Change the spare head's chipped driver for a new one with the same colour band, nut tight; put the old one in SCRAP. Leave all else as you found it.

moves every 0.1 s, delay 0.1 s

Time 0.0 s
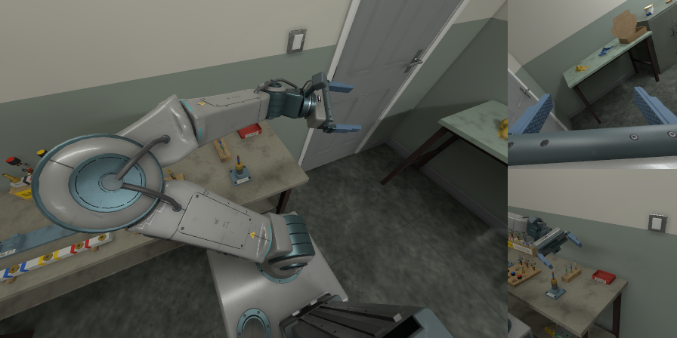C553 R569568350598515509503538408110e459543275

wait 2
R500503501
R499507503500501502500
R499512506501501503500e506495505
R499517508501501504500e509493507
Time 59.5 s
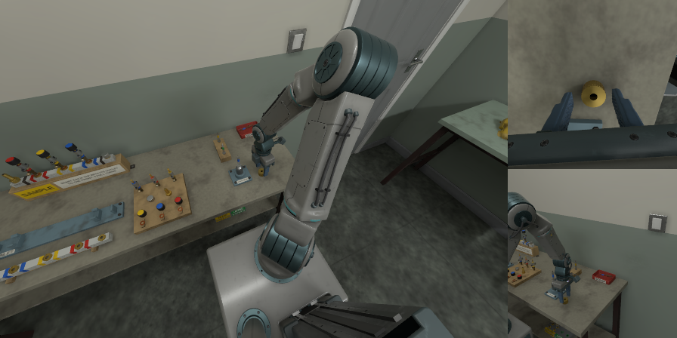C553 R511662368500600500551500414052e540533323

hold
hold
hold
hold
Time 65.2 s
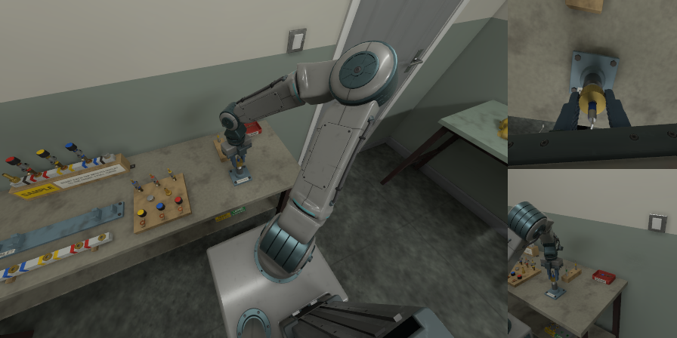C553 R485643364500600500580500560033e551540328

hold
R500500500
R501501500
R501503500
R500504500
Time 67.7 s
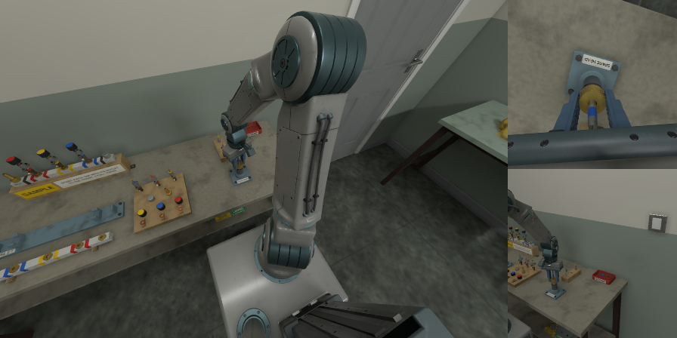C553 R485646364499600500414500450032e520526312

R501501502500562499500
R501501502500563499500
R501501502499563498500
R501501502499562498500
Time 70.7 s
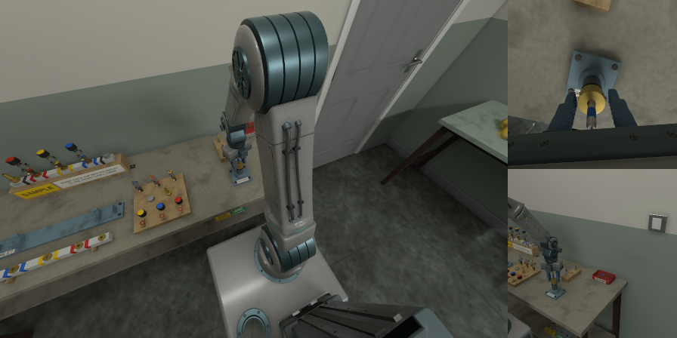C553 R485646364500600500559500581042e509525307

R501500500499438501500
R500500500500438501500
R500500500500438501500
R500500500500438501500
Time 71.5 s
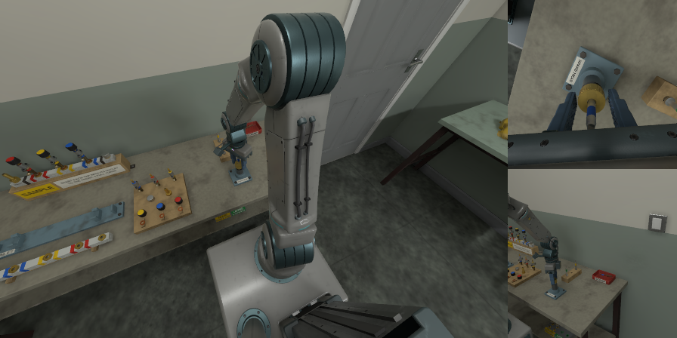C553 R485646364500600500408499540042e514525309

R500500500500438500500
R500500500499438501500
R500500499499438501500
R500500500500438501500
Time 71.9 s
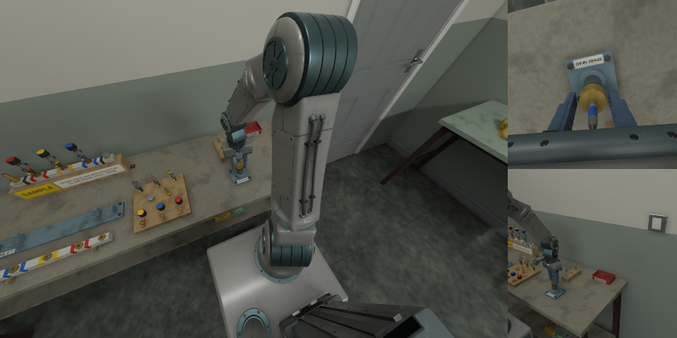C553 R485646364500600500412500453042e519526312

R500500500500438501500
R500500500500438501500
R500500500500438501500
R500500500500438500500e515504508
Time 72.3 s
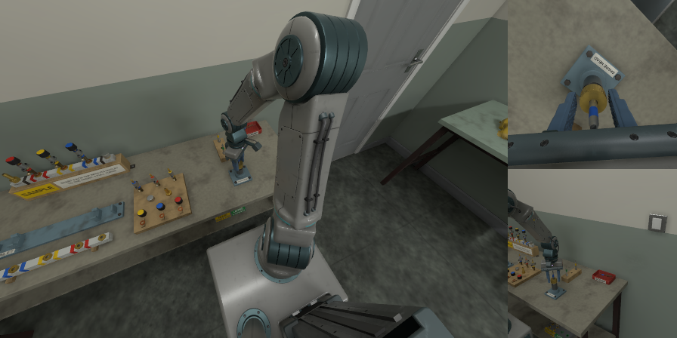C553 R485646364500600500481500402042e523527314

R500500499500438500500
R500500500500438501500
R500500500499438501500
R499500500499438501500
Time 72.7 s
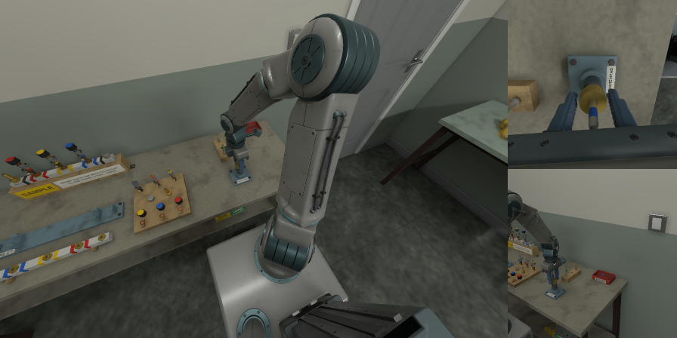C553 R485646364500600500565500424042e530529317

R499500500500439501500
R500500500500458501500
R500500500500482500500
R500500500500496500500
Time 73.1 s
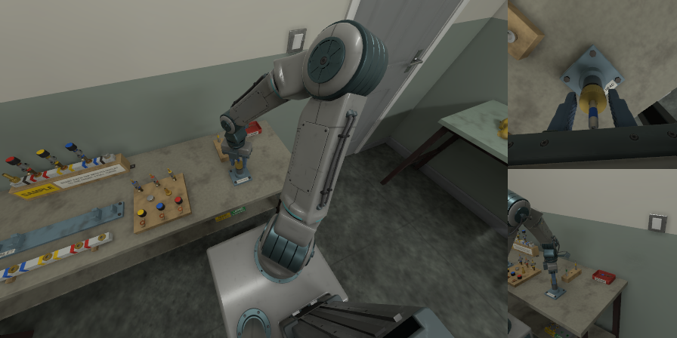C553 R485646364500600500597500474042e535531320

hold
hold
R500500500500501500460
R500500500500501500460
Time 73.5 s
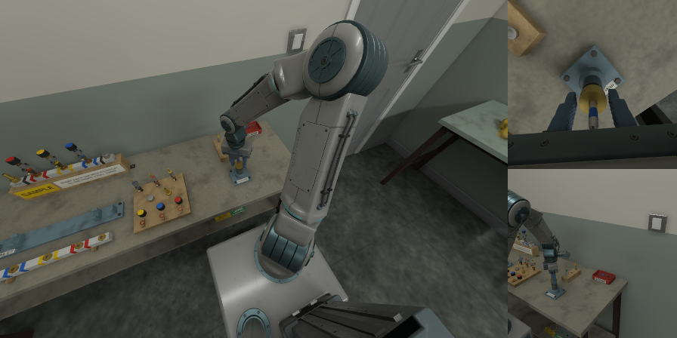C553 R485646364500600500597500475033e536531320

R499500500500500500490
R499500500500500500490
R499500500500502500490
R499500500500520500500
R499500500500544500500
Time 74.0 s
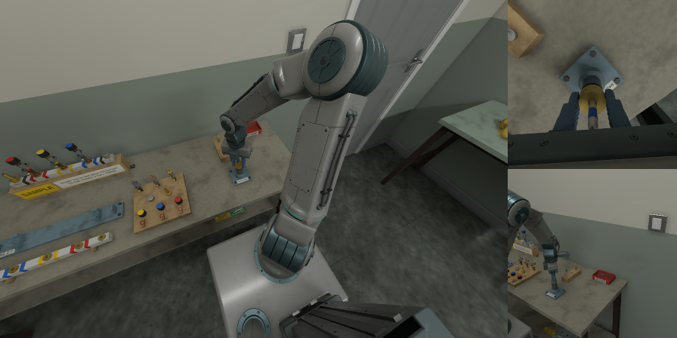C553 R485646364500600500594500465033e534531320

R499500500500558499500
R499500500500562499500
R500500500500563499500e484495492
R500500501500563498500
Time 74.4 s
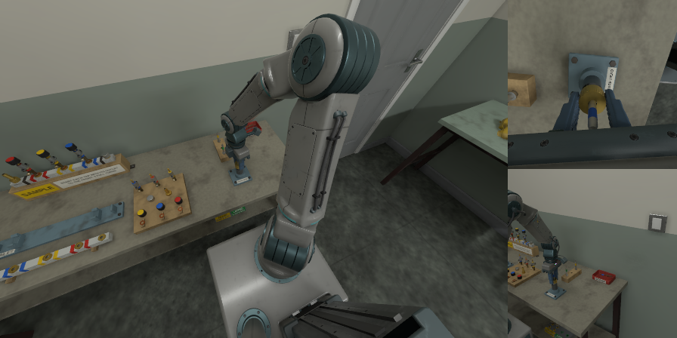C553 R485646364499600500534500406033e527528316

R500500501500562498500
R499500501500562498500
R499500501500562499500
R499500501500562499500
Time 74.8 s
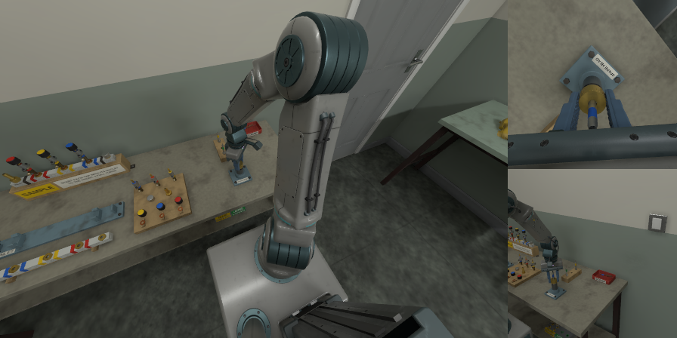C553 R485646364500600500448500415033e521526313

R499500501500563499500
R500500501500563499500
R500500501500562499500
R500500501501562499500e493499497
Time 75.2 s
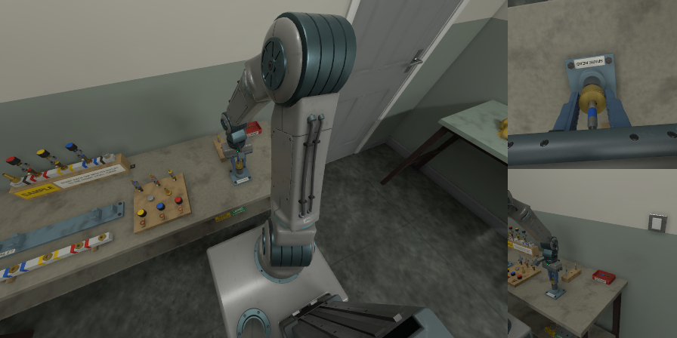C553 R485646364499600500401499488033e516526311

R500499501500563498500
R500499501500563498500
R500499501500562498500
R500499501500562498500
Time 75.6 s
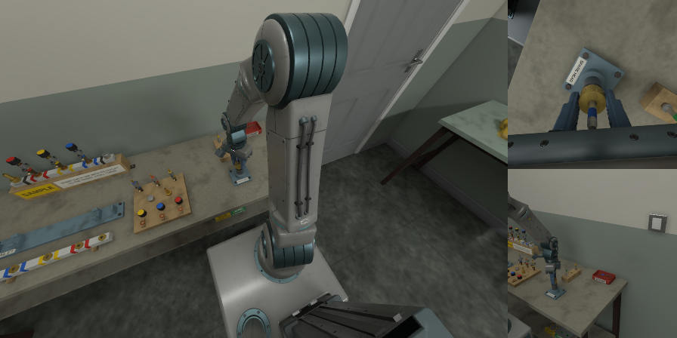C553 R485646364499600500429499570033e513525309

R500499501500562498500
R500499501500562498500
R501499501500562499500
R501499501500563499500
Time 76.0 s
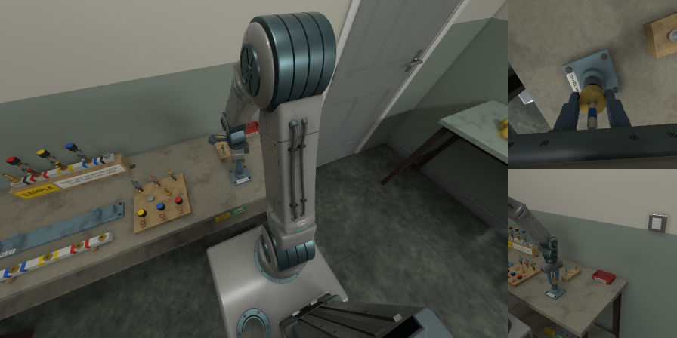C553 R485647364499600500510500599033e510525308

R501499501500563499500e495501498
R501499501500561499500
R500499501500542499500
R500499501500518499500
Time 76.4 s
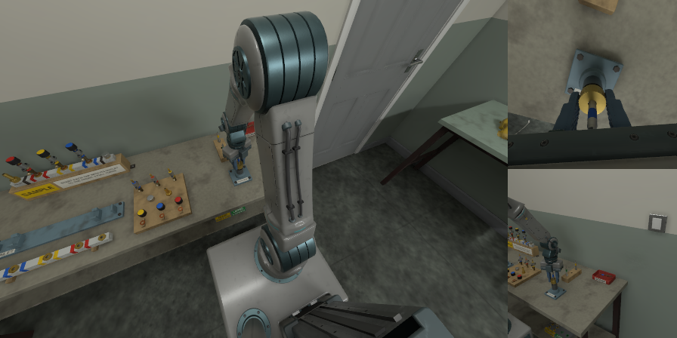C553 R485646364499600500576500566033e508525307

hold
hold
R500499501500500500510
R501499501500500500509
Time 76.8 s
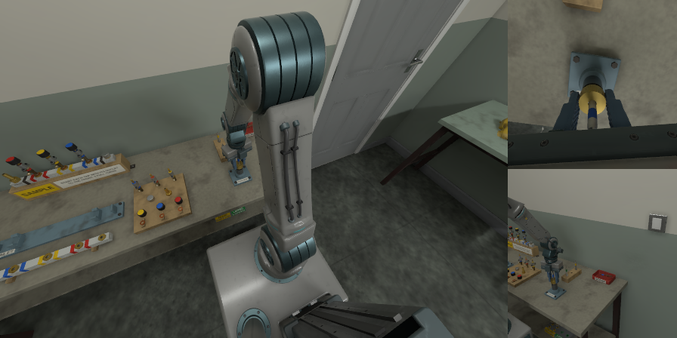C553 R485646364499600500581500559043e507525307

R501500500500498499500
R500500500500479499500
R499500500500455500500
R500500500500442501500
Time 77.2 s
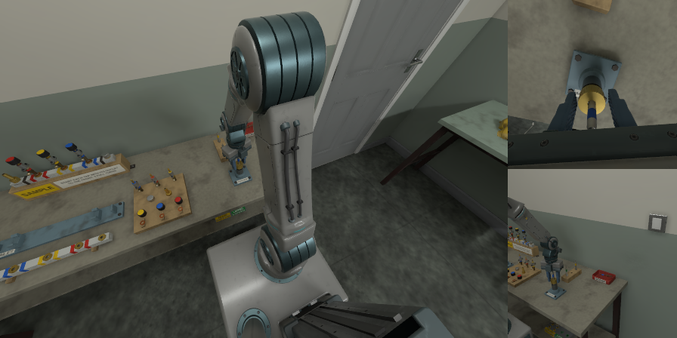C553 R485646364500600500559500581042e508525307

R501500500499438501500
R500500500499438501500
R500500500500438501500
R500500500500438501500
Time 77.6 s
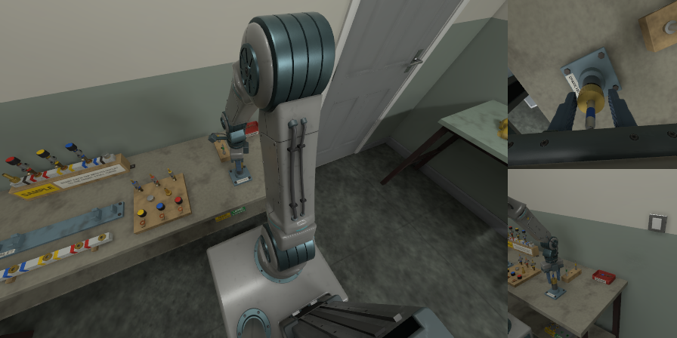C553 R485646364500600500474500597042e511525308

R500500500500437500500
R500500500499438500500
R500500499499438501500e511501505
R500500500499438501500
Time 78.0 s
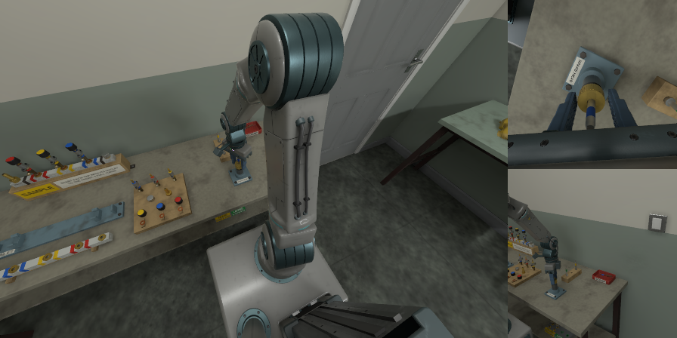C553 R485646364500600500408500540042e514525310

R501500500500438501500
R500500500500438501500
R500500499500438501500
R500500500499438501500
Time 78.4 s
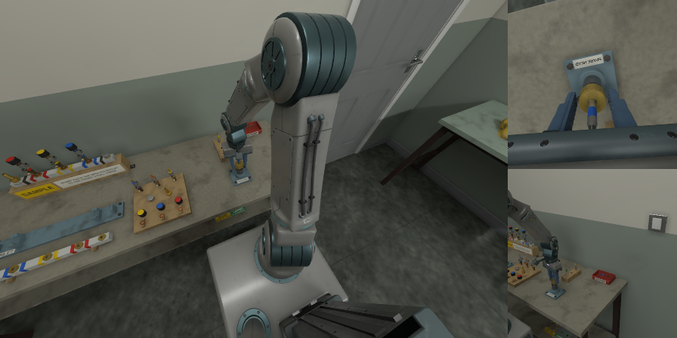C553 R485646364500600500412500453042e518526311

R500500500500437501500e513502507
R500500500500437501500
R500500500500438501500
R499500500500438500500
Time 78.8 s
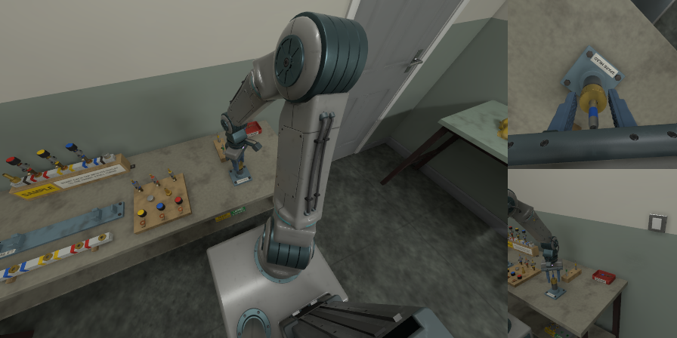C553 R485646364500600500482500402042e523527314

R500500500500438500500
R500500500500438501500
R500500500499440501500e520507510
R500500500500458501500
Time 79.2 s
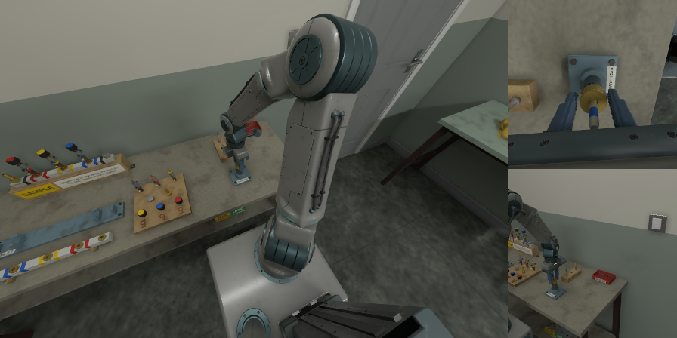C553 R485646364500600500565500424042e530529318

R500500500500482501500
hold
hold
R500500500500500500460
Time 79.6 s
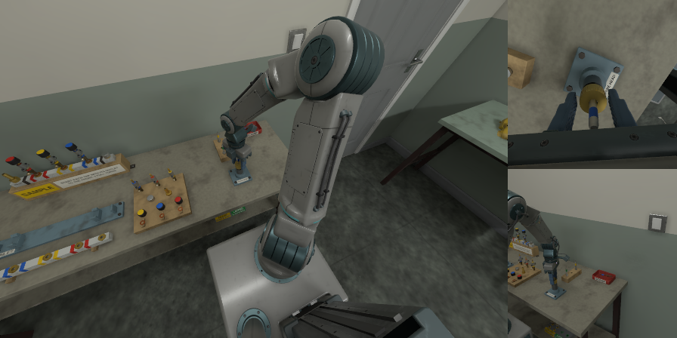C553 R485646364500600500576500435042e532529318

R500500500500500500460
R500500501500500500467
hold
R500500501500502500500
R500500501500521499500
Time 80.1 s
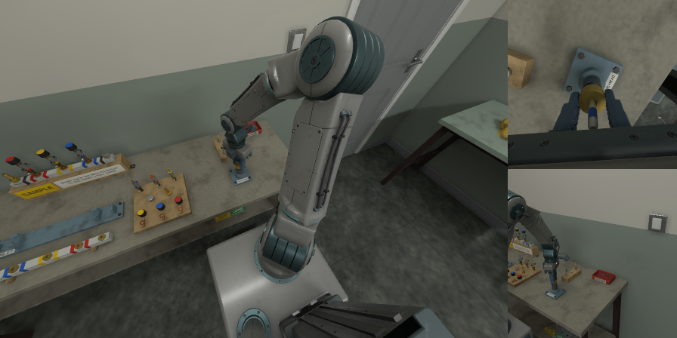C553 R485646364500600500577500436033e532529318

R500500501500544499500
R500500501500559499500
R500500501500563498500
R500500501500563498500
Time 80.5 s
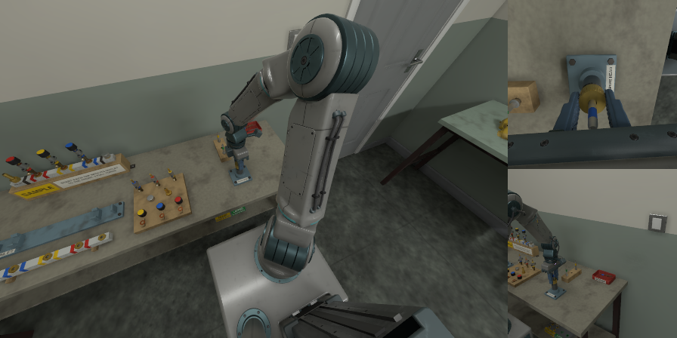C553 R485646364499600500524500403033e525527315

R500500501500563499500
R500500501500563499500
R500500501500562499500
R500500501501562499500
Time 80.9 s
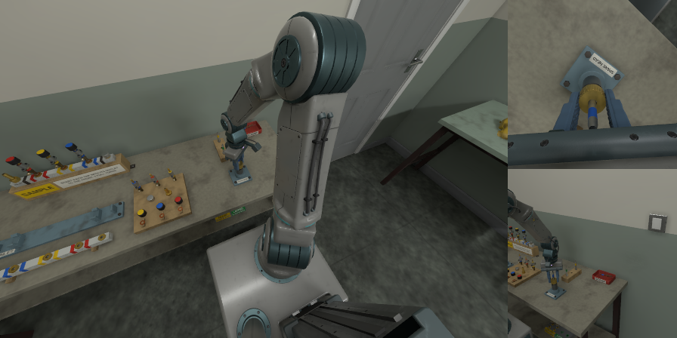C553 R485646364500600500447500415033e521526313

R500500501501562499500
R500500501501562498500e493499497
R500500501500562498500
R500500501500563499500
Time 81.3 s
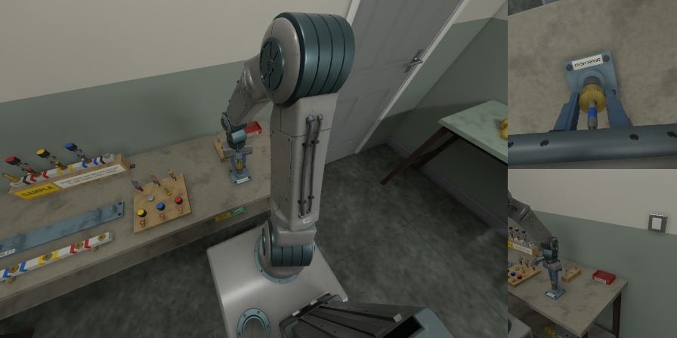C553 R485646364500600500400500499033e516526311

R500500501500563499500
R500500501500562498500
R500500501500562498500
R500500501500562498500
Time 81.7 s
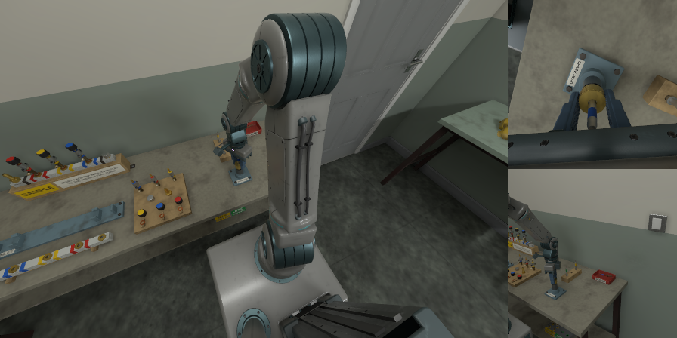C553 R485646364499600500429499570033e513525309

R500500501500562499500
R500500501500562499500
R500500501500562499500
R500500501500563499500
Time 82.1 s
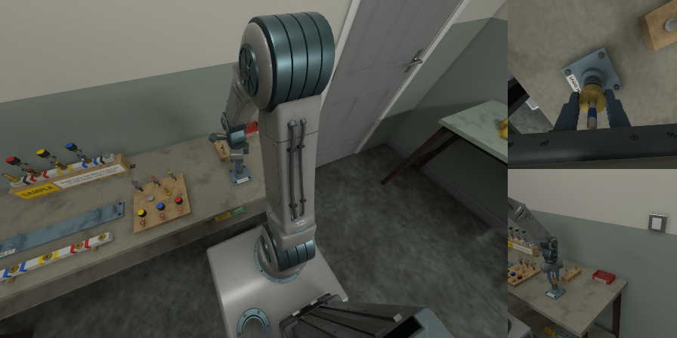C553 R485646364500600500521500598033e509525307

R500500501500561499500
R500500501501542499500
R500500502501518499500
hold
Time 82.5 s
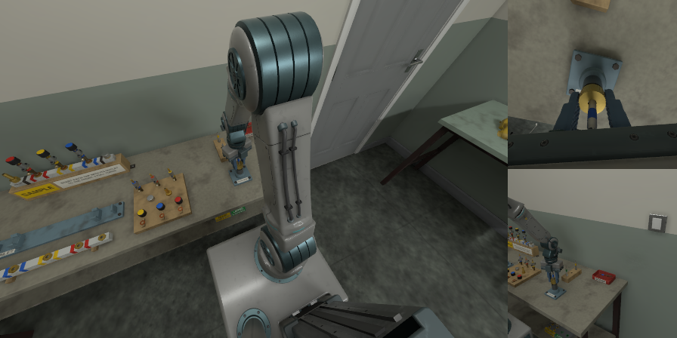C553 R485647364500600500580500560033e506525306

hold
R500500500500500500500
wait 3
R500500501500500500510
hold
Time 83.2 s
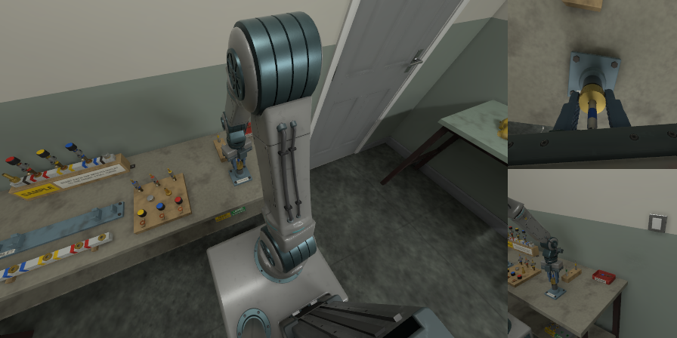C553 R485647364500600500580500559033e506525306

hold
hold
R500500499500499500500
R500500500500484500500
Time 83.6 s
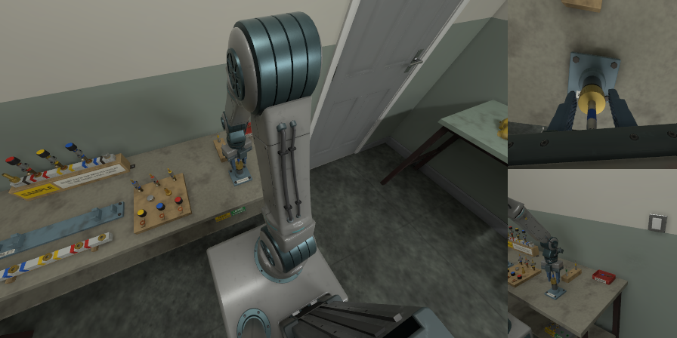C553 R485647364500600500580500560043e506525306

R500500501500460500500
R501500501500444501500
R500500500500439501500
R500499500500438501500
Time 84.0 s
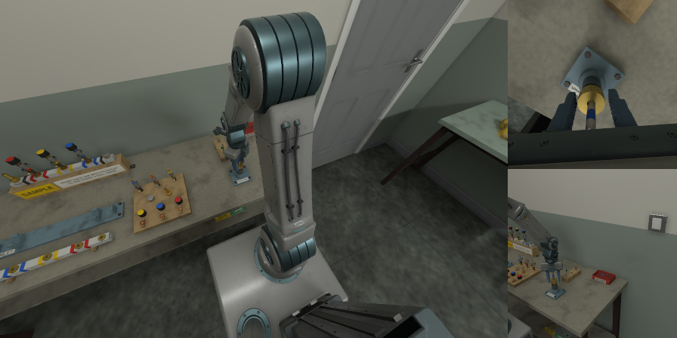C553 R485647364500600500534500594043e508525307

R500500500500437501500
R500500500500437501500
R500500500499438500500
R500500500499438500500
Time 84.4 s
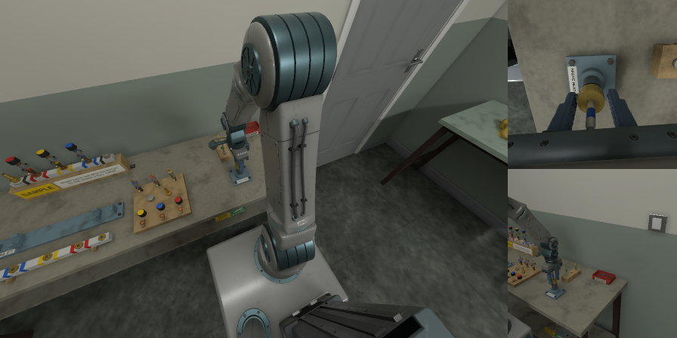C553 R485646364500600500438500579043e511525309

R500500500500438501500
R500500500500438501500
R500500499500438501500
R500500500499438501500e511501506
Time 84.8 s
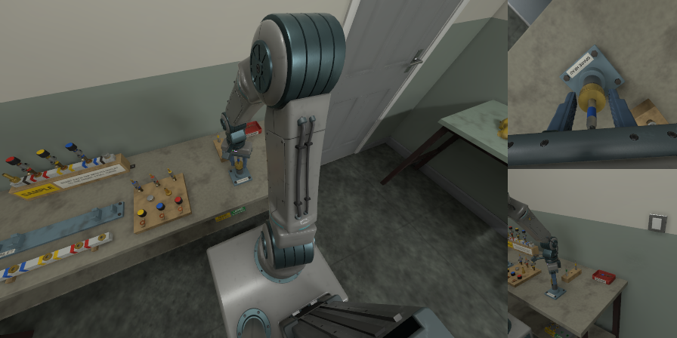C553 R485646364500600501400500501043e515525310

R500500500499438501500
R500500500500438501500
R500500500500437501500
R500500500500438500500
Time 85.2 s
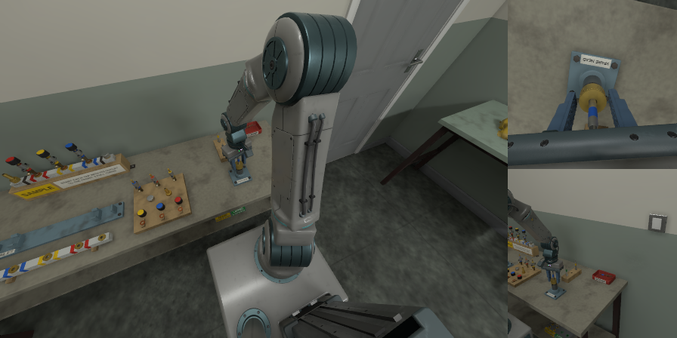C553 R485647364500600500437500422043e519526312

R500500500500438500500
R500500499500438501500e514503507
R500500499500438501500
R501500500500438501500
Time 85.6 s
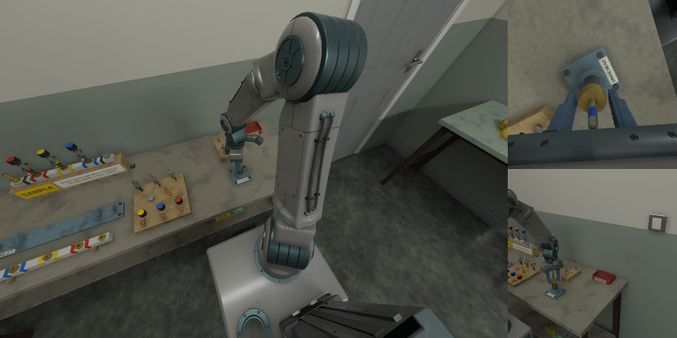C553 R485647364500600500522500402043e524527315

R500500500499438501500
R500500500500453501500
R500500501500477500500
hold
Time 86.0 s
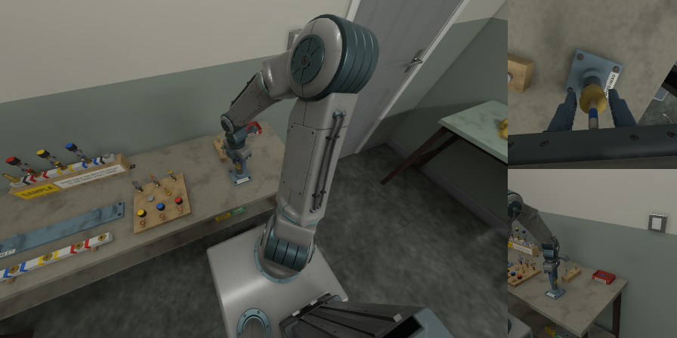C553 R485647364500600500576500435043e528528317

hold
R501500500500501500460
R500500500500501500460
R499500500500500501467
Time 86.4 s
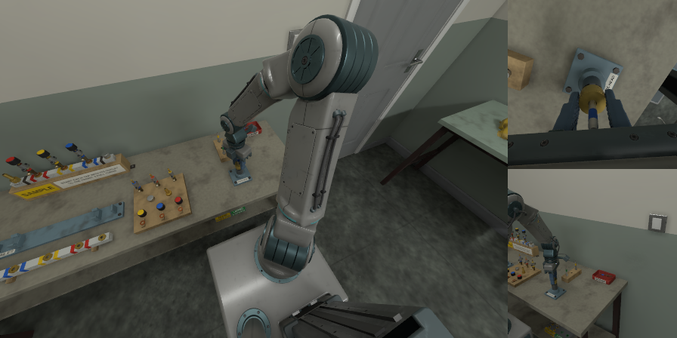C553 R485647364500600500576500435033e528529317

hold
R499500500500500500500
R499500500501516500500
R499500500501540499500
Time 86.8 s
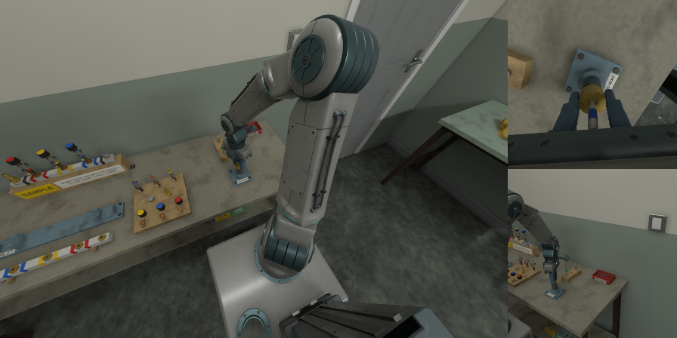C553 R485647364500600500571500430033e528528317

R499500500500557499500
R499500501500562499500
R499500501500563499500
R499500501500563499500
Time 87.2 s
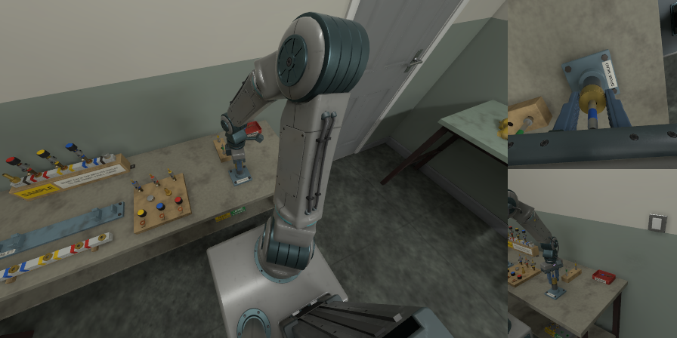C553 R485647364500600500495500400033e522527314

R499500501500563499500
R499500501500563499500
R499500501500563499500e493500497
R500500501500563499500
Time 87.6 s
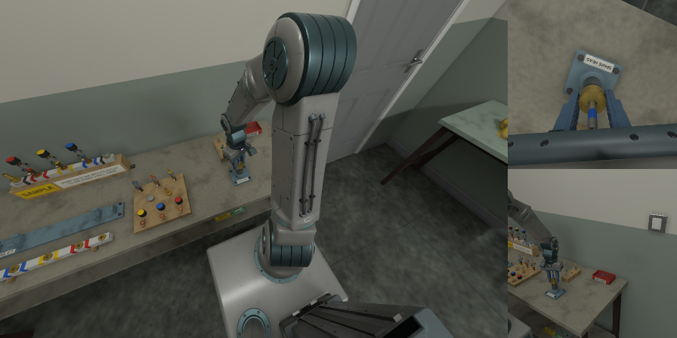C553 R485647364500600500419500442033e517526312

R500500502501563499500
R500500502501563499500
R500500502501563499500
R500500502501563498500
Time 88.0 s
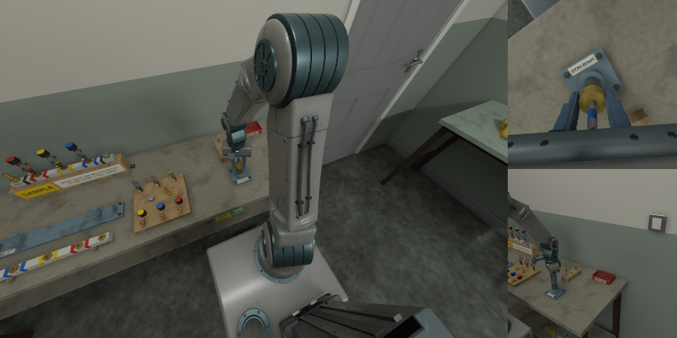C553 R485647364499600500404499527033e514525310

R500500502501563498500
R500500502500563498500
R500500501500563499500
R500500501500563499500
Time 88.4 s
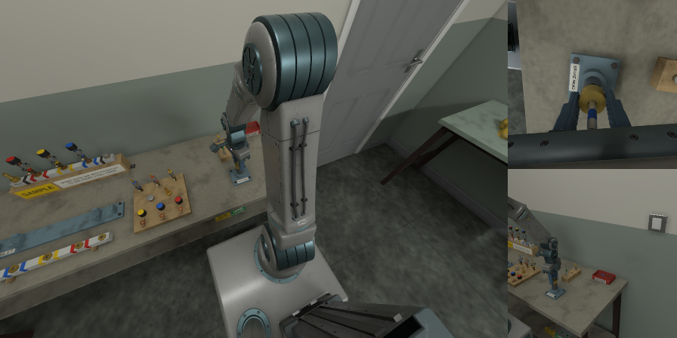C553 R485647364499600500461500592033e510525308

R500499501500563498500
R501499501500563498500
R501499501500563499500e495500499
R500499501500563499500
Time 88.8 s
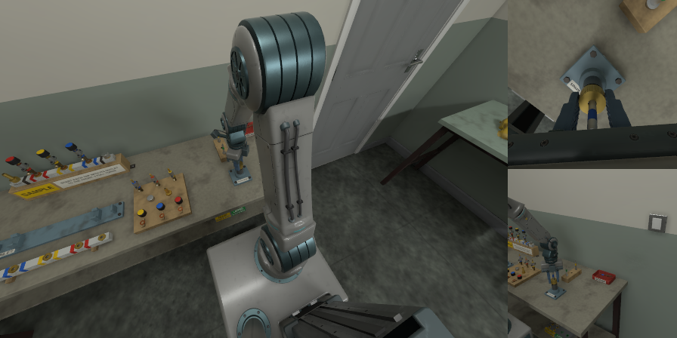C553 R485647364500600500548500588033e507525307

R500499501500547499500
R500499501500523499500
R500499501501506500500
hold
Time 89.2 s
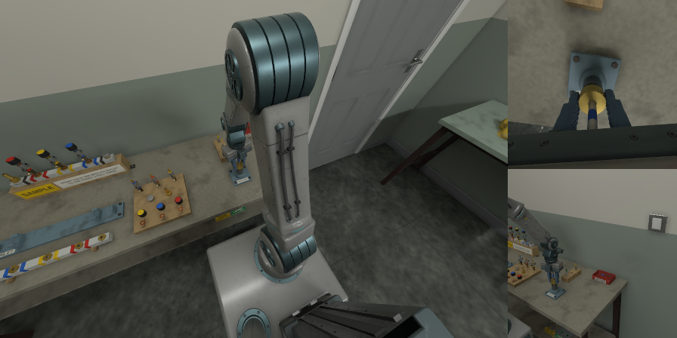C553 R485647364500600500580500560033e506525307

hold
R501499501500500500510
R501499501500500500509
hold
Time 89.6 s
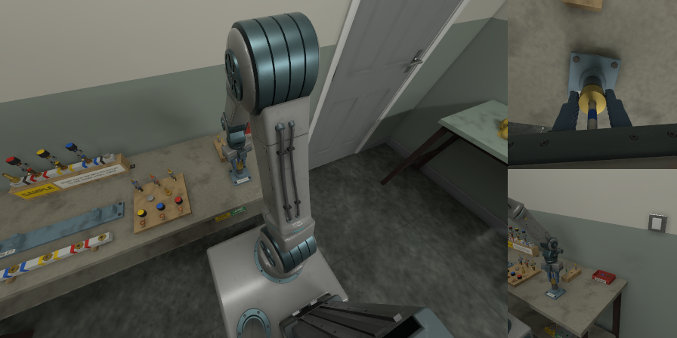C553 R485647364500600500580500559042e506525306

R500500500
hold
R500500500500484500500
R500500500500460500500
R500500500500443501500
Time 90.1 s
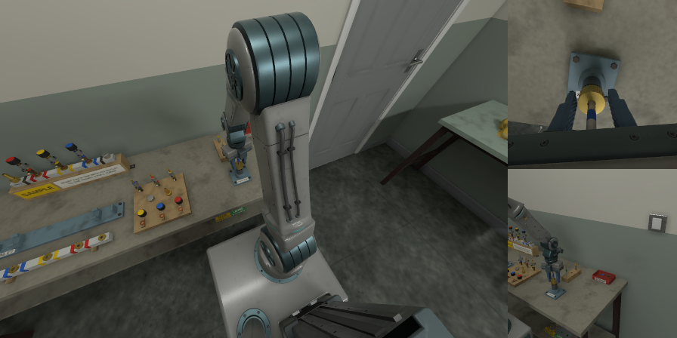C553 R485647364500600500570500571042e507525307

R500500500500438501500
R500500500500438501500
R500500500500438501500
R500500500499438500500
